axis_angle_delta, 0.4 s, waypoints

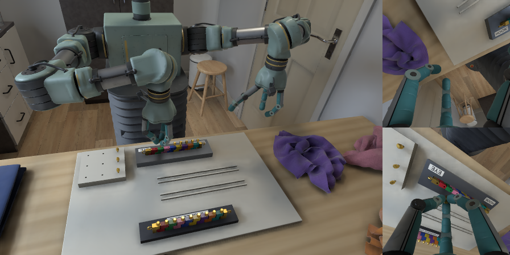R 433 -3 96, 0 0 -100, 1 100 0, 5, tips 0 -10 147, 9 5 147, -9 5 147. L 427 335 162, 0 0 -100, -1 -100 0, 86, tips 0 111 126, 18 -10 146, -18 -10 147. Base. Camera 987 -84 584, -75 24 -62, 26 96 6

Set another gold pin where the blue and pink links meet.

right position: -0.7 2.7 -0.2; rotation: 0.27 0.18 -0.94 0.5; gripper: 0.0; thumb: 0.0 0.4 -0.2; index: -0.6 -0.3 -0.3; middle: 0.7 -0.4 -0.4
left position: 0.0 0.0 0.0; rotation: -0.60 -0.78 -0.18 0.7; gripper: 8.6; thumb: 0.0 0.1 -0.1; index: 0.0 0.0 0.1; middle: -0.1 0.0 0.1
base: 0.0 0.0 0.0
